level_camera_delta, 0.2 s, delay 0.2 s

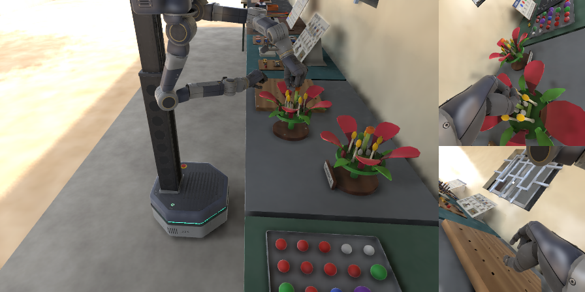R 218 584 1375, 63 64 44, 51 -77 40, 15, tips 15 26 125, 15 68 125, 7 43 74, -10 40 66, -22 39 59. L 294 484 1057, 4 100 -5, -60 6 80, 0, tips 35 -65 102, 21 -42 63, 5 -40 64, -10 -37 59, -22 -38 54. Base. Camera 1519, -1 58 81, 100 2 0

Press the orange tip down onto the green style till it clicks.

R500500500500500500501t500500500i500500500m500501499r500500500l500500499 L498488503502500502500t500500500i500500500m501500499r500500500l500500500 B500500500
